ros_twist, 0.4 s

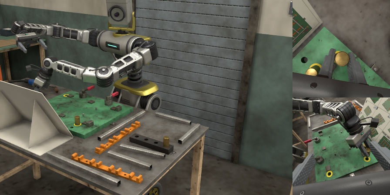R 437 -271 303, 2 91 -42, 100 -2 0, 110. L 541 -139 92, 32 -38 -87, -76 -65 0, 24. Base. Camera 1321 1393 726, -68 -63 -36, -69 73 2

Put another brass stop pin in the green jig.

right_twist: {linear: {x: 0.000, y: 0.000, z: 0.000}, angular: {x: 0.00, y: 0.00, z: 0.00}}
right_gripper: {position: 0.110}
left_twist: {linear: {x: 0.001, y: -0.003, z: -0.021}, angular: {x: 0.00, y: 0.00, z: 0.00}}
left_gripper: {position: 0.000}
cmd_vel: {linear: {x: 0.000, y: 0.000}, angular: {z: 0.000}}
